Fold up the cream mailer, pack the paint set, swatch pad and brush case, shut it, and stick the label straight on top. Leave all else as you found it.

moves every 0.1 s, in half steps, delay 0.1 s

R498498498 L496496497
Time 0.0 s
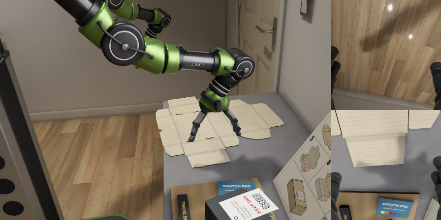C527 R526627461500600500599500516126t500425646i512574647m488574647e466541439 L471628637500600500401500484126t500575645i512426647m488426647e438533581

Lt500502499i500498499m500498499
Lt500510495i500490495m500490495
Lt500520488i500480489m500480489
Lt500523484i500476485m500476485
Lt500518486i500481486m500481486
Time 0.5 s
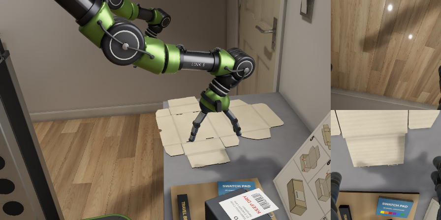C527 R526627461500600500599500516126t500425646i512574647m488574647e467541439 L471627637500600500401500484126t500589638i512412640m488412640e438533581

hold
hold
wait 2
Rt500498499i500503499m500503499 Li500499499m500499499
Rt500490495i500510495m500510495
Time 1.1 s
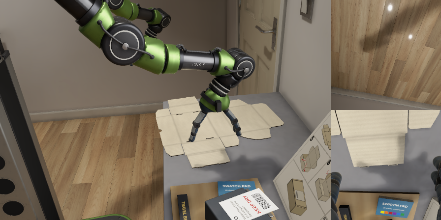C527 R526627461500600500599500516126t500425646i512574647m488574647e467541439 L471627637500600500401500484126t500602627i512399629m488399629e438533581

Rt500480488i500520489m500520489
Rt500476484i500524485m500524485
Rt500482486i500519486m500519486
hold
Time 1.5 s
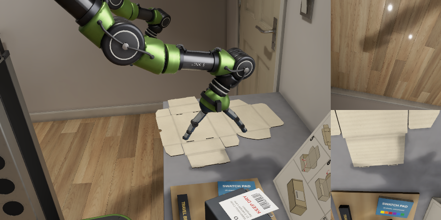C527 R526627461500600500599500516126t500407635i512592637m488592637e467541439 L471627637500600500401500484126t500602627i512399629m488399629e438533581

hold
hold
hold
B500504498
B500514493
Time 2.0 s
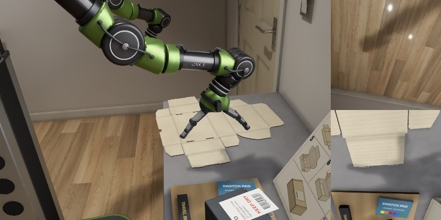C527 R526627461500600500599500516126t500399628i512601629m488601629e467541439 L471627637500600500401500484126t500602627i512399629m488399629e438533581

L498498498 B500527486
B501539479
B501548475
B501553472
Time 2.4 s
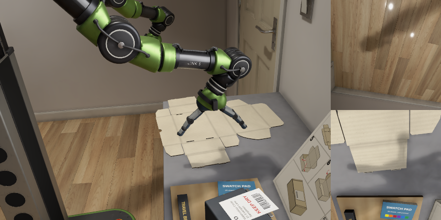C527 R524627466500600500599500511126t500399628i512601629m488601629e464541446 L477627644500600500401500489126t500602627i512399629m488399629e441533588

B501554472
B501551473
B501543477
B501532483
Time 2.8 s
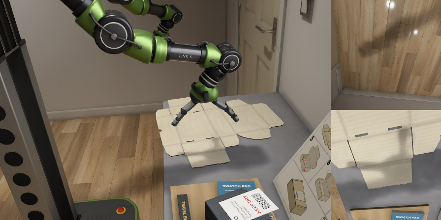C527 R520627479500600499600500503126t500399628i512601629m488601629e459541461 L487628660500600499400500497126t500602627i512399629m488399629e447533606

B500519490
hold
hold
hold
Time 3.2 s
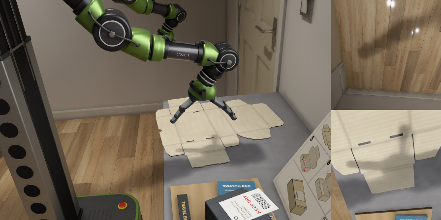C527 R520627481500600500600500501126t500399628i512601629m488601629e457541468 L491628664500600500400500499126t500602627i512399629m488399629e450533612

hold
hold
hold
hold
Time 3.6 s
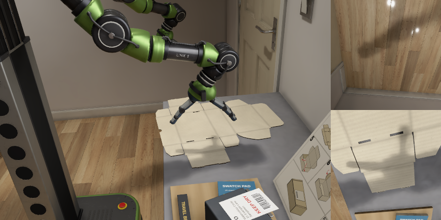C527 R519627481500600500600500501126t500399628i512601629m488601629e457541468 L491627663500600500400500499126t500602627i512399629m488399629e450533612

hold
hold
hold
hold
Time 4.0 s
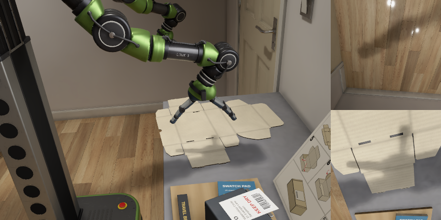C527 R519627481500600500600500501126t500399628i512601629m488601629e457541468 L491627663500600500400500499126t500602627i512399629m488399629e450533612

hold
hold
R498502498 L498500498
R496512498e506510500 L496510498e504510502
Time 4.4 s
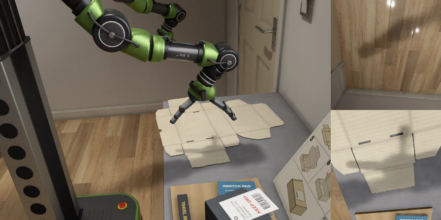C527 R519627481500600500600500501126t500399628i512601629m488601629e457541468 L491628663500600500400500499126t500602627i512399629m488399629e450533612

R496526496e504526500 L496524496e504526502
R496536498e504538500 L496534496e502538500
R498532498e504534500 L498530498e504534502
hold
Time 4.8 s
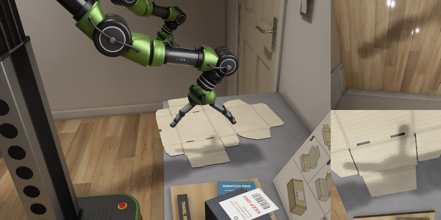C527 R519632481500600500600500501126t500399628i512601629m488601629e457544468 L491632663500600500400500499126t500602627i512399629m488399629e450536612

L498506498
hold
hold
hold
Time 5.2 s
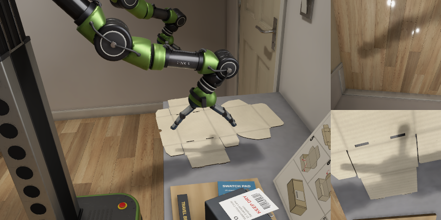C527 R519633481500600500600500501126t500399628i512601629m488601629e457547468 L491634663500600500400500499126t500602627i512399629m488399629e450539612

hold
R526494495499496488500t500503502i500497502m500497502 L510496469506512496500t500497502i500503502m500503502
R556490493497492476500t500512509i500488508m500488508 L522496437512526493500t500488509i500512508m500512508
R581486489496488466500t500513509i500487508m500487508 L529496407519538491500t500487509i500513508m500513508
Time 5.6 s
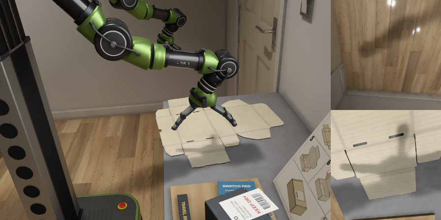C527 R521633481503600499600497502126t500401629i512599630m488599630e457547468 L492634661501600501400501502126t500600629i512401631m488401631e449540611

R587484485496488462500t500511508i500488508m500488508 L532492398521542489500t500489508i500512508m500512508
R583486483494486462500t500510506i500491506m500491506 L534492396521542487500t500491506i500509506m500509506
R579488482492484461500t500513508i500487508m500487508 L534494396521542487500t500487508i500513508m500513508
R571492482490480461500t500512506i500487507m500487507 L536496398521544487500t500487507i500513507m500513507
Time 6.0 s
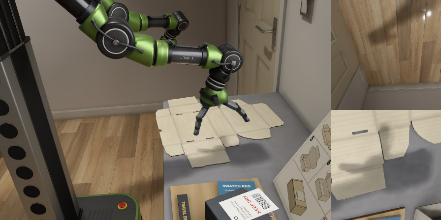C527 R536631478523597498597478509126t500416640i512585640m488585640e459546468 L497633646508599511403505525126t500586639i512415640m488415640e439553594

R563496480490478463500t500511504i500488505m500488505 L536498398521544487500t500488505i500512505m500512505
R555498477488476465500t500510502i500489503m500489503 L536496398521544487500t500489502i500511502m500511502
R551498477488476467500t500514501i500488501m500488501 L536496396521542487500t500487501i500512501m500512501
R545498477486474469500t500512500i500487500m500487500 L534496398521542487500t500488500i500513500m500513500
